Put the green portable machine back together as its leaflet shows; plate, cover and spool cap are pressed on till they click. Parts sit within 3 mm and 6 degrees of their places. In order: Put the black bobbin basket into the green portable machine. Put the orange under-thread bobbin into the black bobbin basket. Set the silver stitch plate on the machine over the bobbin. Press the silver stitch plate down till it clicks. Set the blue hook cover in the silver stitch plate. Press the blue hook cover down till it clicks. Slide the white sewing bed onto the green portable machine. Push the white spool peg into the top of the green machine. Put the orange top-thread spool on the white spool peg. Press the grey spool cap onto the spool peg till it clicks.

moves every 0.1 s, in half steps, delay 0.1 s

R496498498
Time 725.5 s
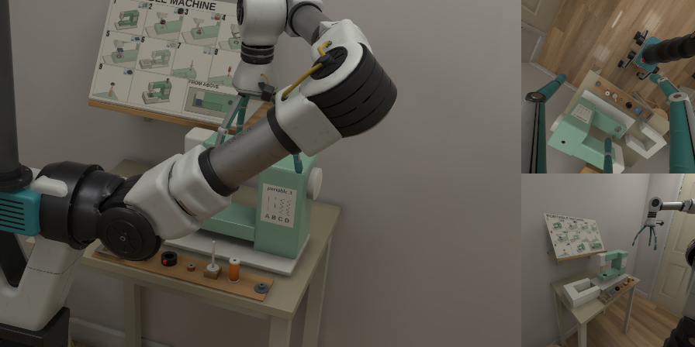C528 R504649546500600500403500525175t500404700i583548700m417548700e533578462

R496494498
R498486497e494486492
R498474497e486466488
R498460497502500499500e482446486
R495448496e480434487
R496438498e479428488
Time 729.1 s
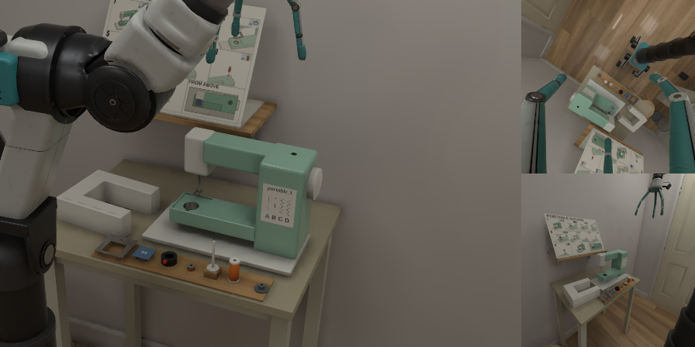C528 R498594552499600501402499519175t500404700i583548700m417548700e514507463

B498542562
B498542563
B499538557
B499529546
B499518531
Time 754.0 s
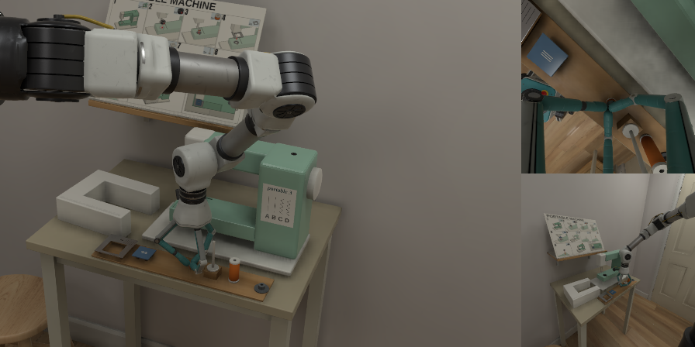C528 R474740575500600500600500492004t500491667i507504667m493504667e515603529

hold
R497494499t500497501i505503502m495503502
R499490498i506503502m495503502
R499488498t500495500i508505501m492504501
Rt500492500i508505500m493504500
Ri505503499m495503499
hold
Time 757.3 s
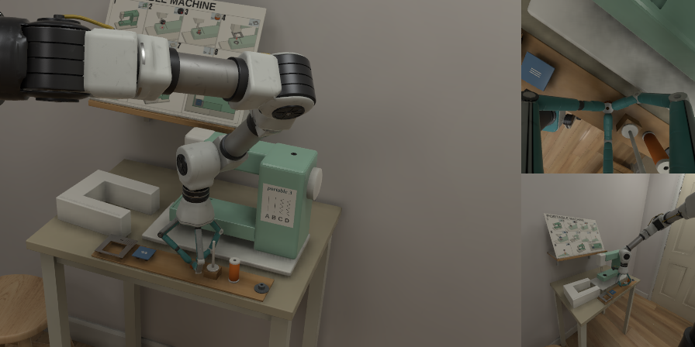C528 R475740577500600500597500475014t500488666i512507667m488507667e515603529

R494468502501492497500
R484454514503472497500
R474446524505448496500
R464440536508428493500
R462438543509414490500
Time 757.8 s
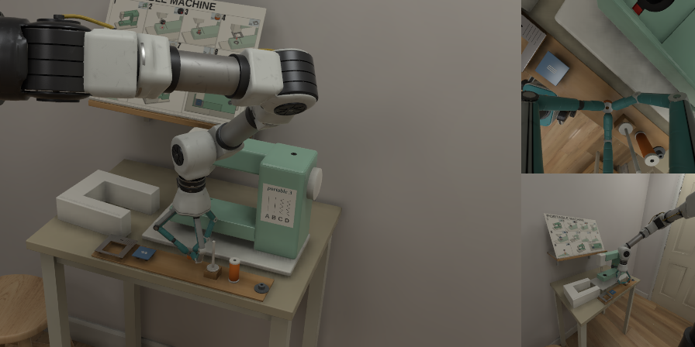C528 R473734580501600502600499493014t500487667i512507667m489506667e516601529

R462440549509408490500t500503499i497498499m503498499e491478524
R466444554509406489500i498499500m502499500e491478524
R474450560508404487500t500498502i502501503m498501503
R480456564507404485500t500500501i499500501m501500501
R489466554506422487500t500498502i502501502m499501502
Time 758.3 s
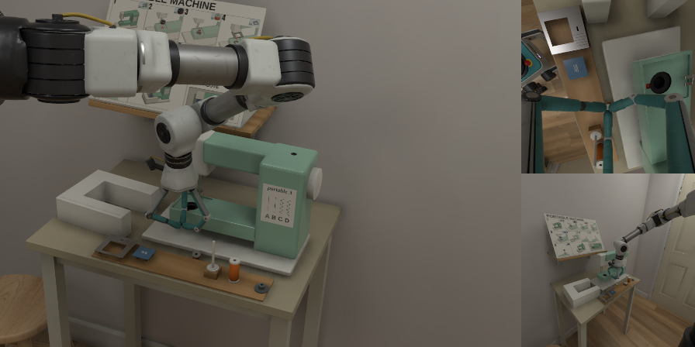C528 R467722592505599511583490555006t500490666i508504666m492504666e514597533

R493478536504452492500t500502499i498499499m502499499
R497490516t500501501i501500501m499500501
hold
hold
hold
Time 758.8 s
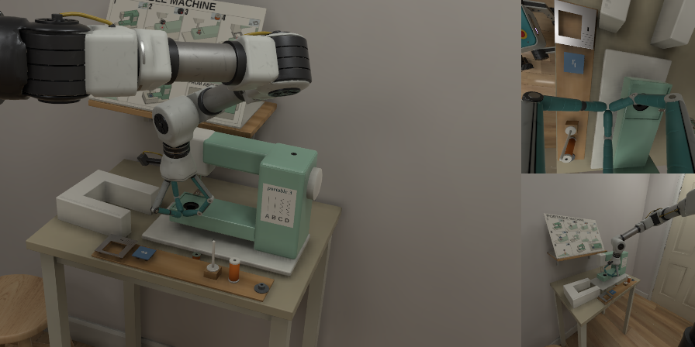C528 R466719598505599514564486575005t500491667i508504667m492504667e513596536

R505508490498492501500t500498500i501501500m498501500
R515520482492482501500t500493500i506504500m494504500
R533542466486464503500t500490500i509506500m491506500
R544558455480450503500t500492500
R546566450480448503500i504502500m496502500
R539562459482454504500
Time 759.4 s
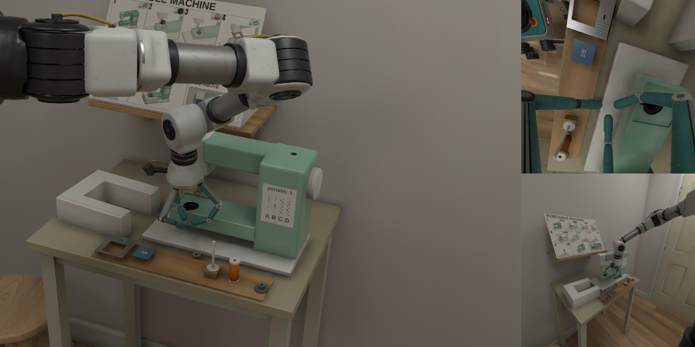C528 R470725594503600508551492586025t500481668i516510667m484510668e513597534

R524552473488470502500
R511540483494484502500
R504524492
R500512494
hold
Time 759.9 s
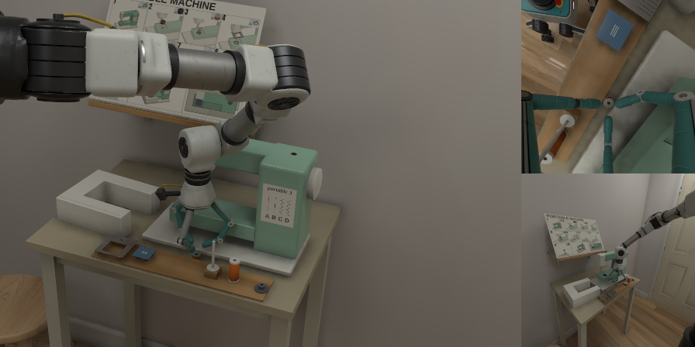C528 R476736588500600500532500595027t500480668i517510667m483510668e512601535

hold
hold
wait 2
R497506497
R496514495
R496520493500498500500
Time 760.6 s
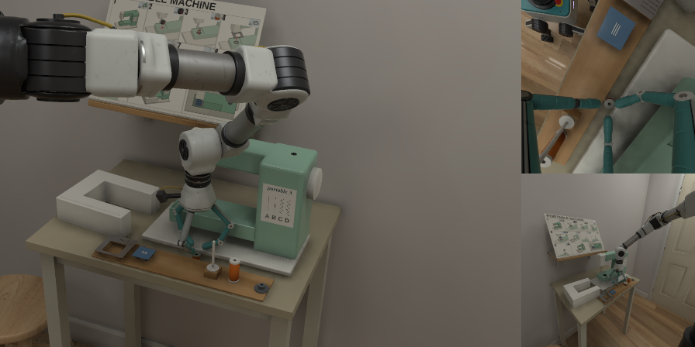C528 R476737588500600500532500595027t500480668i517510667m483510668e512602535

R497522492
R498518494
R499514496
hold
Rm500501501
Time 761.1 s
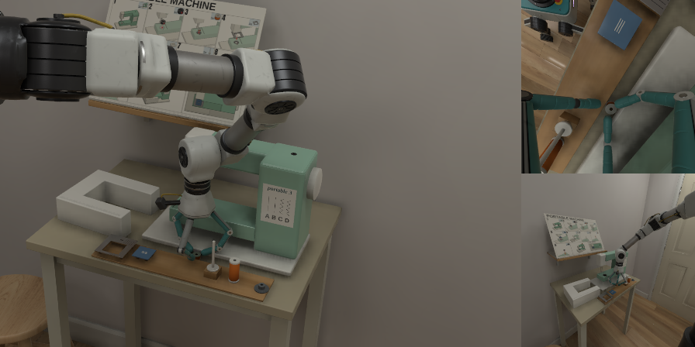C528 R475741587500600500531500595026t500480668i517509667m483509666e511604536

Ri500501502
Rt500503500i498500502m502500502
Rt500508500i494497502m507497502
Rt500501499i499500500m501501500
Rt500504498i495498499m504499499
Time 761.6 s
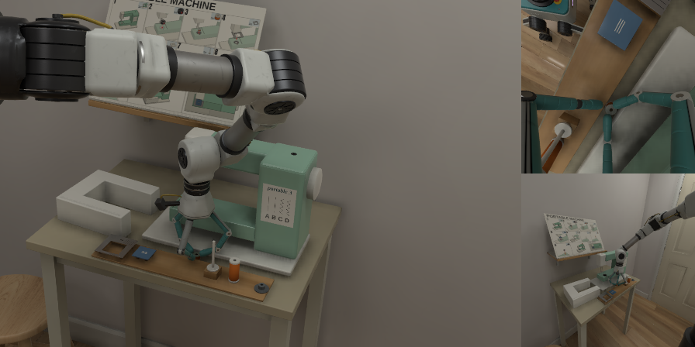C528 R475741587500600501531499595016t500486668i513506667m487506667e511604536

Rt500504498i495498498m505499498
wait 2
Rt500502500i497500500m502499501
Rt500502500i498500500m502500501
Rt500502500i498500500m502500501
Rt500502499i498499500m502500500
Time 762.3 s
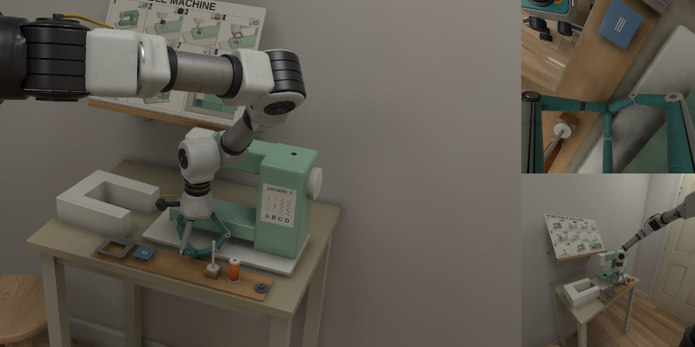C528 R476742587500600500531500595004t500491665i507504665m493503665e511604536

Rt500502500m502499500
Rt500502500i498499500
Rt500498502i503502503m498502503
Rt500498502i503502504m497503504
Ri504503504m497503504
Rm497503504
Ri503503503
Ri503503503m497503503
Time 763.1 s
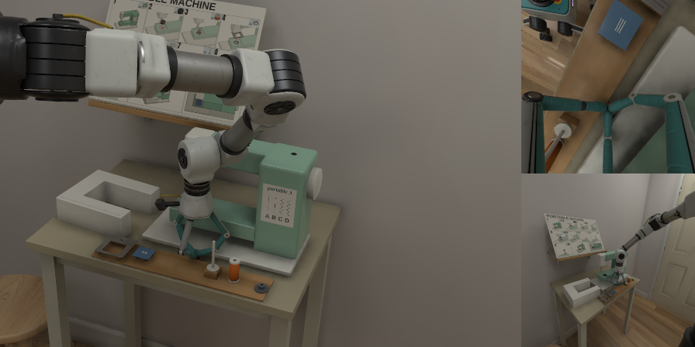C528 R475741587500600501531499595004t500491667i507504667m493504667e511604536

Rm497503503
hold
R500498500i503503503m497503503
R500492500
R500486500i503503503m497504503
R499482498i503502502m497503502
R497482499t500494500i507504500m493505500
R497486497t500489500i508504498m491504498
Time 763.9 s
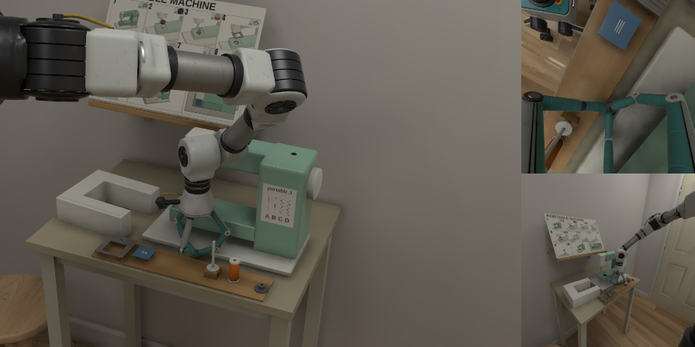C528 R475740587500600500531500595010t500491667i510507670m490507670e512603536

Rm494502498
Ri502501498
hold
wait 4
R497504497
R496512495499502498500
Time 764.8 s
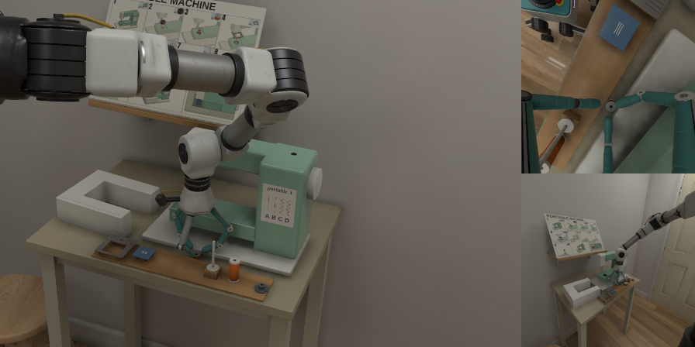C528 R475739587500600500531500595028t500480667i517510667m482510668e512603535

R497516492
R498516494
R498512494
R499512496
hold
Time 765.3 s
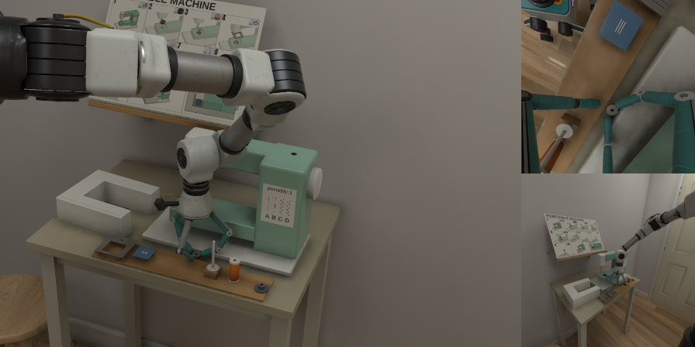C528 R475741586501600500532500595027t500480667i517510666m483509667e511604536

Ri501501502m500502501
Ri502502503
hold
Ri502503504m499503502
hold
Ri503503504m499504502
Ri503503505m499504503
R499500496i503504505
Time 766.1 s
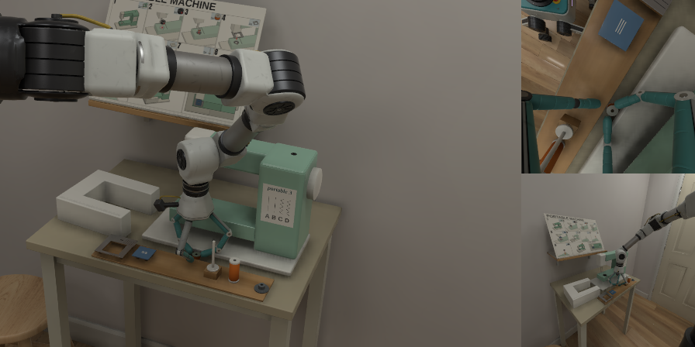C528 R475742586500600501532499595026t500480667i517509666m483509666e511604536

R499484496m499504503e504488499
R499462496496500499500i503504504
R496434493492500503500
R494420487491500503500i500499499m500499499
R494428487491500503500i498498497m500498498
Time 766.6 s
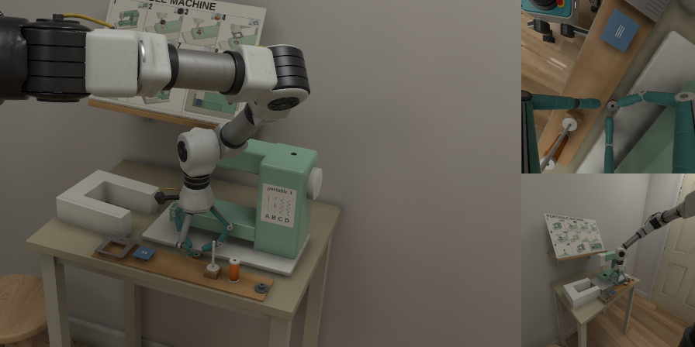C528 R475735586500600499532501595031t500480667i520513671m482513669e512602535

R494448489i498498497
Rm500499499
hold
hold
hold
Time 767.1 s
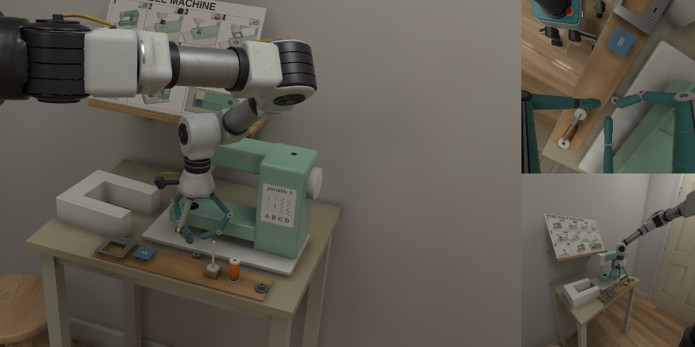C528 R474728584499600495532505595028t500480667i518511668m482511667e515598532

hold
Rt500497504i502501503m498501504
Rt500480519i515508518m485509519
Rt500453530i539522530m461522530
Rt500438525i549528526m451528526
Rt500450512i542524513m459524513
Rt500475502i527515502m474515502
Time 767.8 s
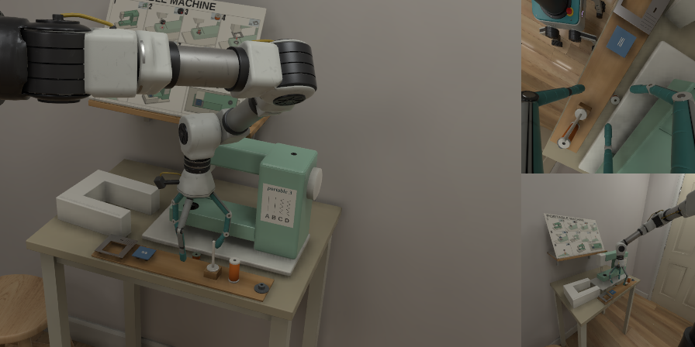C528 R474728584499600495532505595120t500431698i556533698m444533698e515598532

Rt500490499i513507499m487507499
Rt500497499m494503499
hold
Rt500505500i495497500m505497500
Rt500511500i490495500m510494500
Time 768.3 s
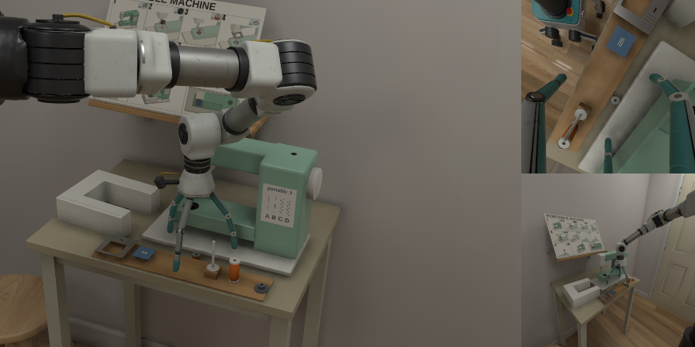C528 R474728584499600495532505595175t500404700i583548700m417548700e515598532

Rt500512500i490494500m510494500
Rt500511500i490495500m509495500
Rt500511500i490494500m509495500
Rt500511500i490494500m509495500
Rt500511500i490494500m509495500
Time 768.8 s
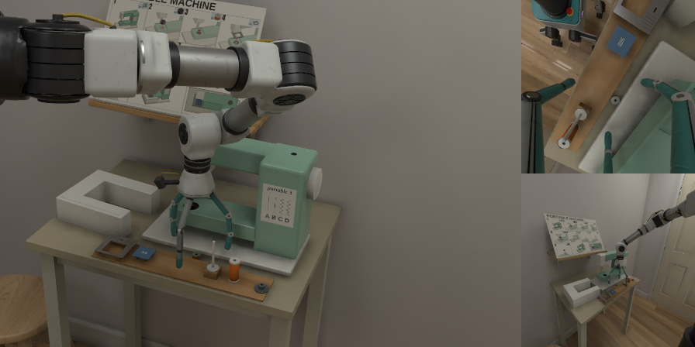C528 R474728584499600495532505595140t500424700i566538700m433538700e515598532

Rt500511500i490494500m509495500
Rt500511500i490494500m509495500
Rt500511500i490494500m509495500
Rt500511500i490494500m510494500
Rt500511500i490494500m510494500
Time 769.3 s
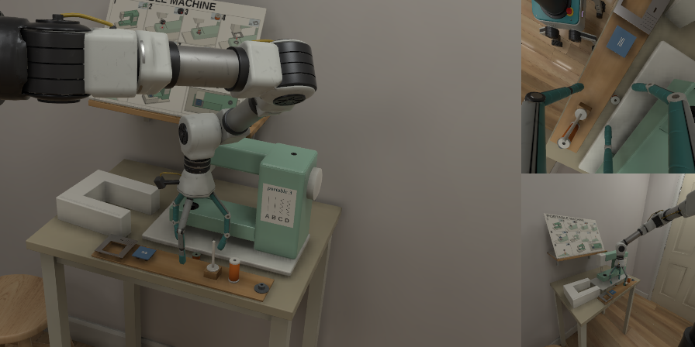C528 R474728584499600495532505595105t500442700i550529700m448530700e515598532

Rt500512500i490494500m510494500
Rt500512500i490494500m510494500
Rt500512500i490494500m510494500
Rt500512500i489494500m510494500
Rt500512500i489494500m511494500
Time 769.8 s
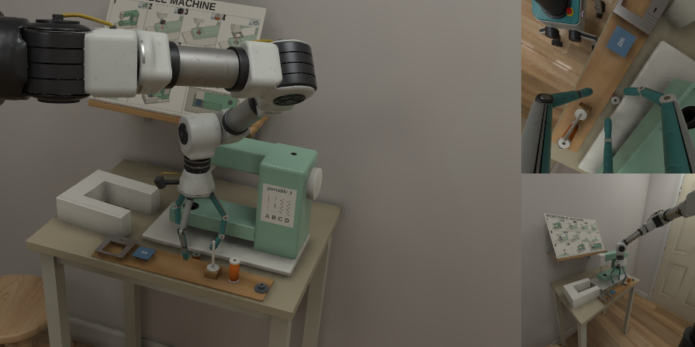C528 R474728584499600495532505595067t500461700i534519700m464521700e515598532

Rt500513500i489494500m511494500
Rt500513500i489494500m511494500
Rt500506500i495497500m510494500
Rt500504500i496498500m505497500
Rt500503499i497498499m502499499
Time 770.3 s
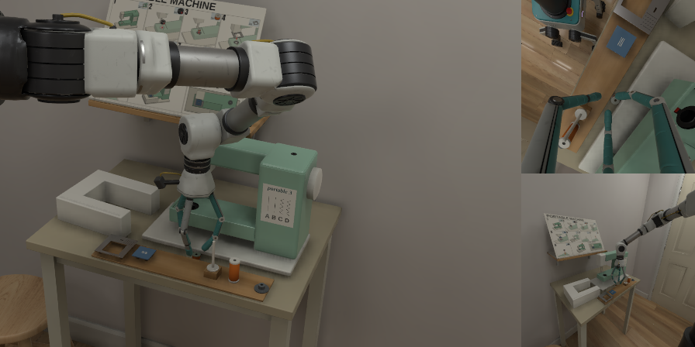C528 R474728584499600495532505595032t500478700i519511700m480512700e515598532

Rt500501500i498499500m502499500
R499498498
hold
R498500501
hold
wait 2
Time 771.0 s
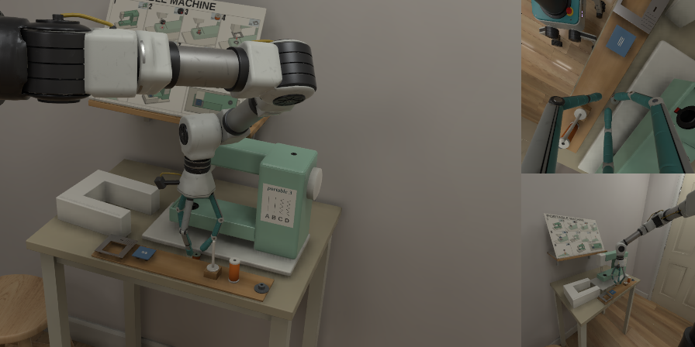C528 R475728585499600495532505595028t500479700i518510700m483510700e515598532

R499498498
hold
R500500500
hold
R498500501
R498500501
R498500501
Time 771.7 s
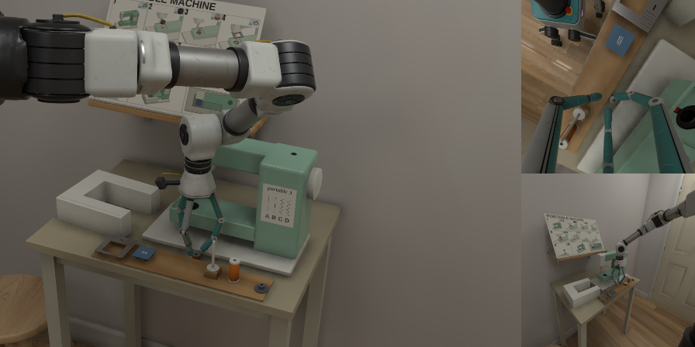C528 R475728585499600495532505595028t500479700i518510700m483510700e514598532

R498500501
R498500501
R498500501
R500500500
R500500500
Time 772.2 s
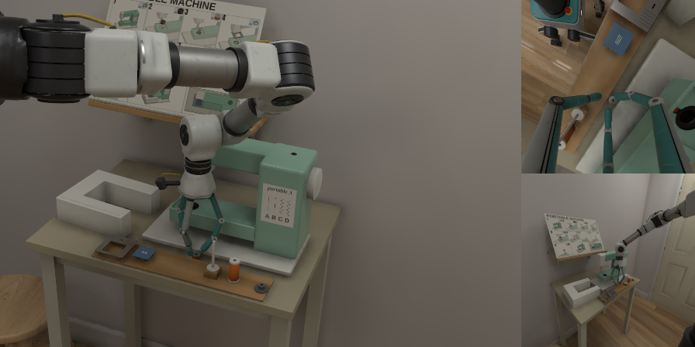C528 R475729586499600495532505595028t500479700i518510700m483510700e514598533

R500500500
hold
hold
R497498499
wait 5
R497508497
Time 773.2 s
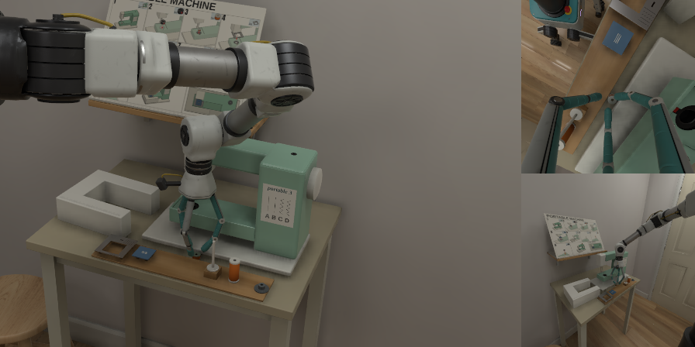C528 R475729586499600495532505595028t500479700i518510700m483510700e514599533

R497516497500498500500
R499522496
R499522498
R499518498500500500500
R497514499
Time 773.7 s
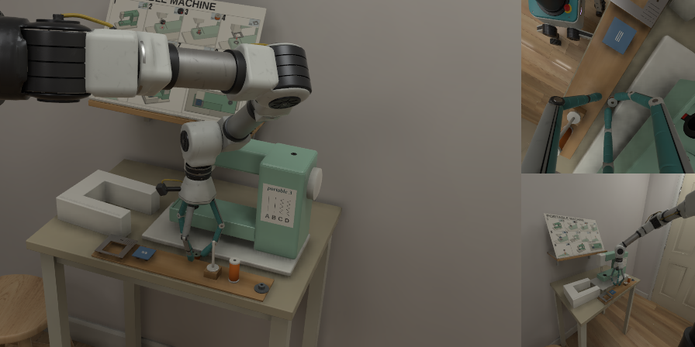C528 R475733586499600495531505595028t500479700i518510700m483510700e513600534

hold
hold
hold
Rt500503500i497498500m503498500
Rt500503499i496497499m504497499
Rt500508498i491495497m510494497
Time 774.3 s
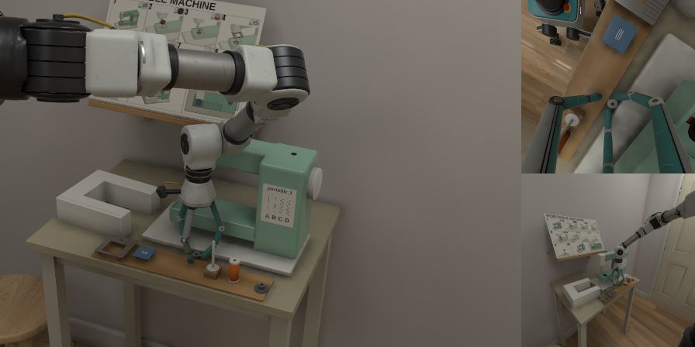C528 R475735586499600495531506595027t500480700i517510700m483510700e512601535

Rt500509497i490494496m511494496
Rt500507498i490495496
Ri490496497
hold
Rt500494503i500503502m500503501
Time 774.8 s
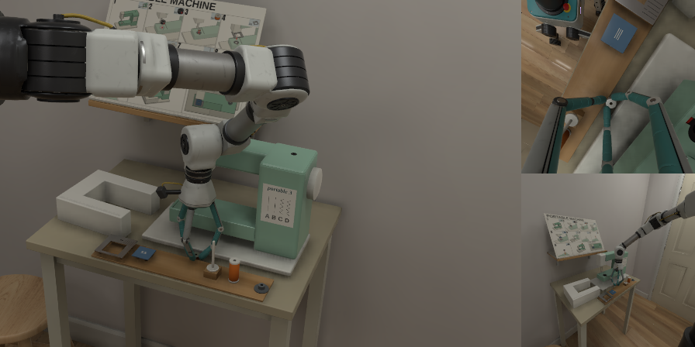C528 R475735586499600495531505595014t500490697i514505698m486506699e512602535

Ri500504502m500504501
Ri499504501
Rt500496501m501502500
hold
Rt500496501m502501500
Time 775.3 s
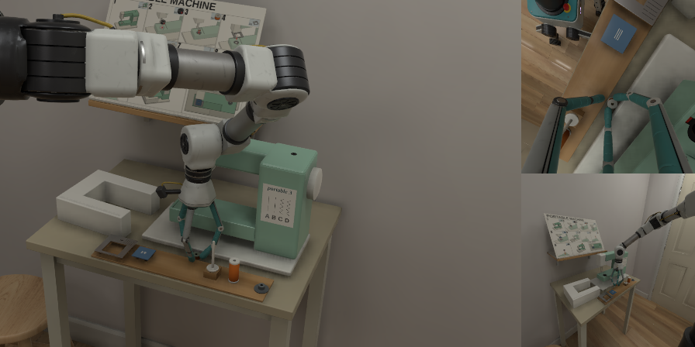C528 R475735586499600495531505595021t500486699i515509700m484509700e512601535

R499496496i498500500m502500500
R499490496i498500499
R496484495m503499499
R493480492i497499499
R485482486t500501500
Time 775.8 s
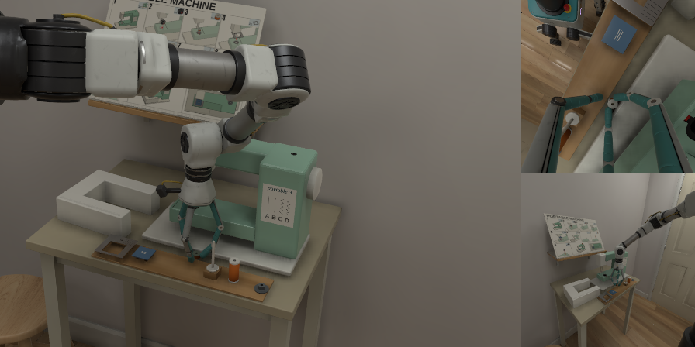C528 R475734586499600495531505595023t500482700i515510700m485510700e513601535

R477488476t500502500m503498499
R471494470i497499499
R467496465i496498499
R467498465m504499499
R467498465e500498500
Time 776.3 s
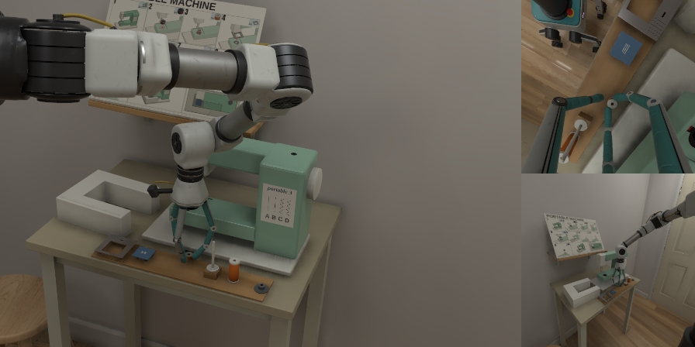C528 R470732581499600495531505595021t500484700i515509700m485508700e514600533

R473500471e499498503
R481504481
R490506491
Ri496499499m505499499
hold
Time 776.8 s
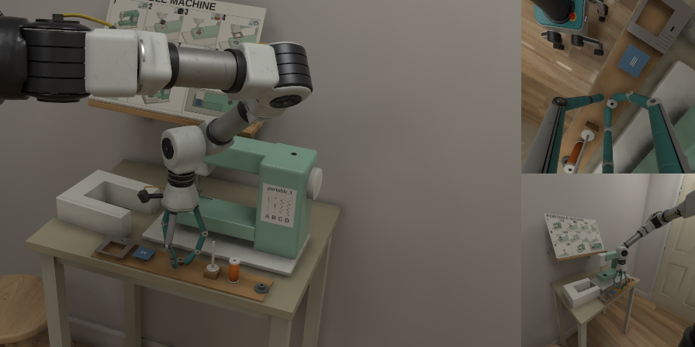C528 R466733577499600495531505595021t500484700i515508700m485508700e513600534

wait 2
Ri495499499
R497498499t500498500i497501499m503500499
Rt500495500i500503499m500502499
Ri501503499m499503499
Ri501502499m499503499
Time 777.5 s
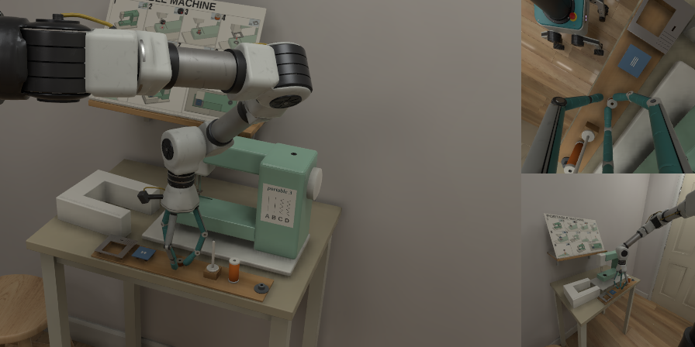C528 R466733577499600495531505595023t500482700i515509699m485509700e513600534

Ri501501499m498502499
Ri502500500m498500500
Ri502500501
Rm499499501
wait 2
R497486497
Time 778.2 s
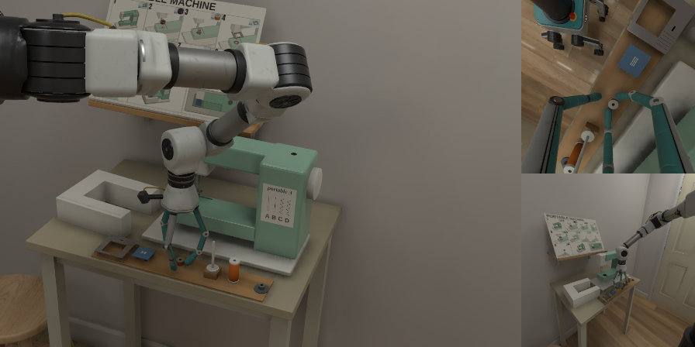C528 R466733577499600495531505595030t500479700i518511699m482511699e513600534

R499472496500502500500
R497454492504508499500
R496446489508514497500
R495448487508516497500
R494458489508514497500
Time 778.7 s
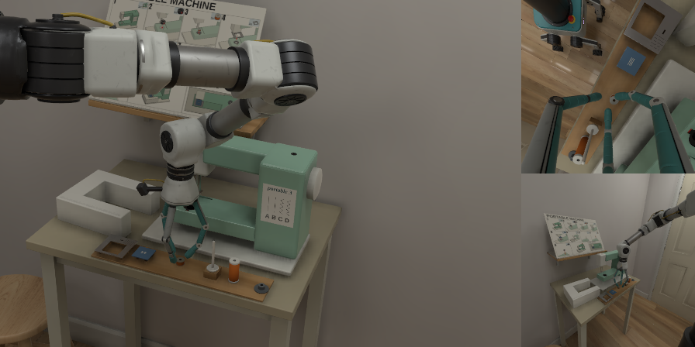C528 R466727576499600497536503593030t500479700i518511699m482511699e515598531

R496474493503510497500
hold
hold
hold
hold
Rt500496501i503502501m496502501
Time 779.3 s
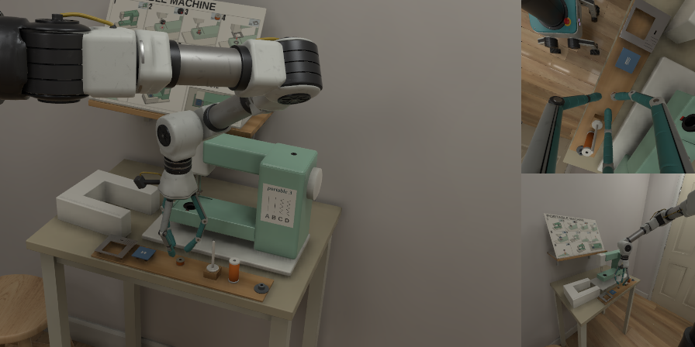C528 R466723575500600499541501591030t500479700i518511699m482511699e517596528

Rt500478505i519510505m481511505
Rt500452505i542524505m458524505
Rt500443500i554531500m446531500
Rt500451495i545526495m455526495
Rt500472494
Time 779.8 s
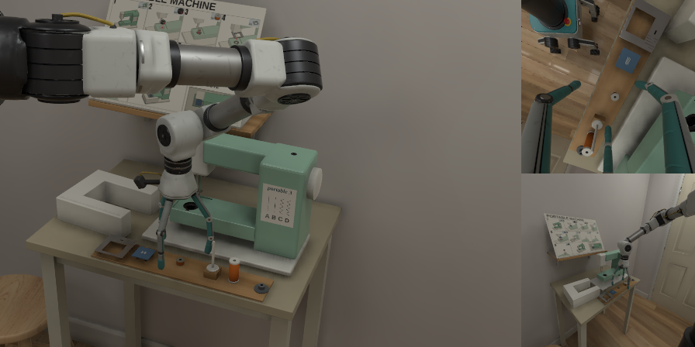C528 R466723575500600499541501591143t500423704i568539704m432539704e517596528

Rt500488497i509505497
hold
hold
R499502503t500506500i495497500m504497500
R499506504t500512500i490495500m509495500
R501508508t500511500i491495500m509495500
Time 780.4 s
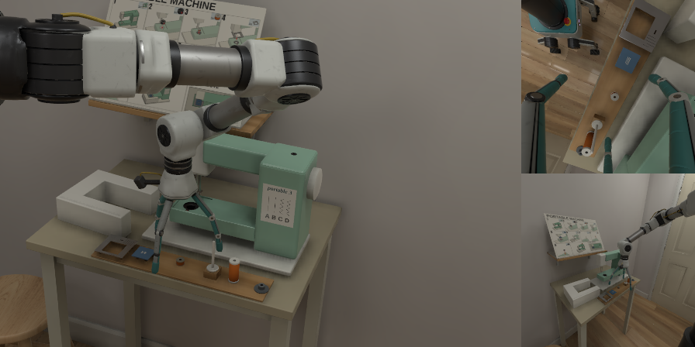C528 R466723576500600499541501591172t500408700i580546700m420546700e517596528

R501510508t500511499i491495499m509495499
R501510508t500511500i491495500m509495500
R503512508t500512500i491494500m509495500
R502512506t500513500i490494500m510494500
R501512504t500512500i491494500m510495500
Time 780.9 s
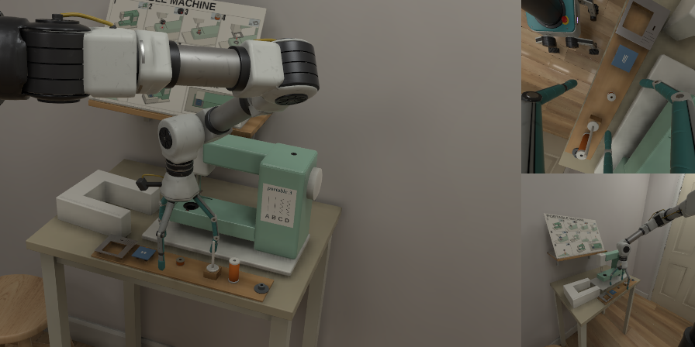C528 R467726578500600499541501591135t500428700i564537700m435537700e516597530

R499510503t500512500i490495500m510495500
R499510503t500512500i490494500m510494500
R498510501t500512500i490494500m510494500
R498510501t500512500i490494500m510494500
R499510498t500512499i490494500m510494500
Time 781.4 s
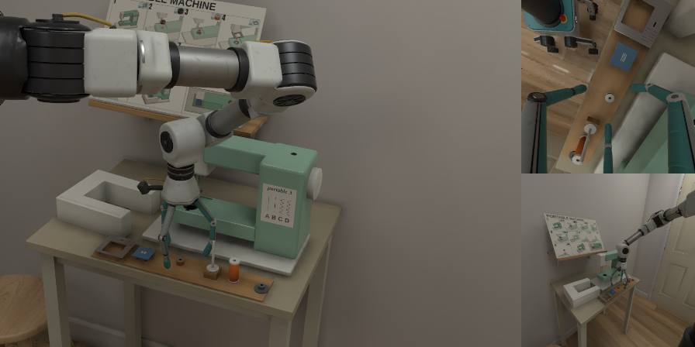C528 R467728579500600499541501591097t500448699i548528700m451528700e515598531

R499510498t500512489i490494500m510494500
R499510498t500512479i490494490m510494491
R497510499t500512471i490494479m510494480
R497510497t500511480i490494470m510494470
R497510497t500511490i491495478m509495477
